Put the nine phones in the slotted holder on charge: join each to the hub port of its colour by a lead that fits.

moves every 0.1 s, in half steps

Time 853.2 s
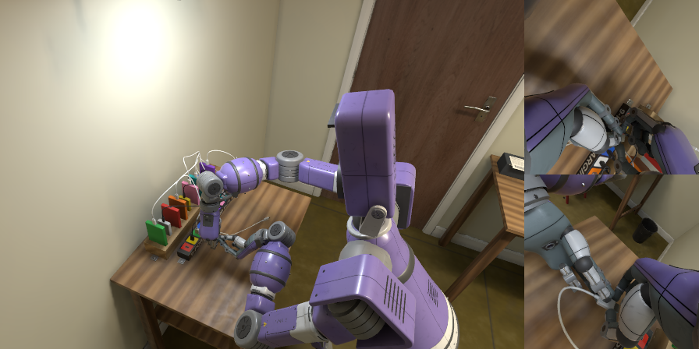C541 R480732427511594531489532406005t518533607i518562609m507543574r490540566e540679467 L486729423414507551514407535000t517458623i524450625m506445626r490457555e515721343

Rt500502500
Rt500502498i501494497r500500499
Rt501506496i502489495m500500497r500500497
Rt501510494i502486493
Ri502488494m500500497r500500497 L500500500
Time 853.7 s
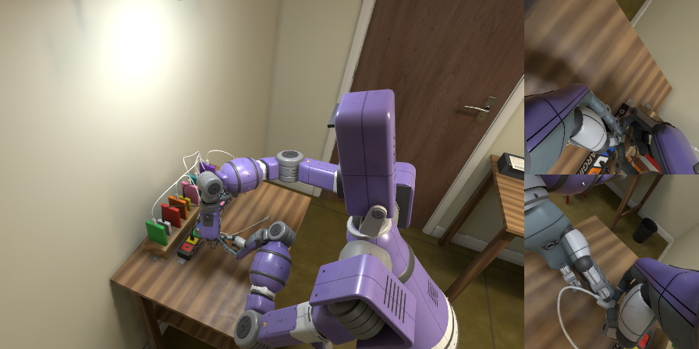C541 R480732427511594531489532406003t518534606i518561608m507543571r490540563e540679467 L486729423414506551514407535000t517458623i524450625m506445626r490457555e515721343

Rt501511495i502488494m500500497r500500497
Rm500500497
Rm500500497r500500497
Rm500500497 Lr500500501
Rm500500497r500501497 Lt499494497i499501499m500504497r500501503
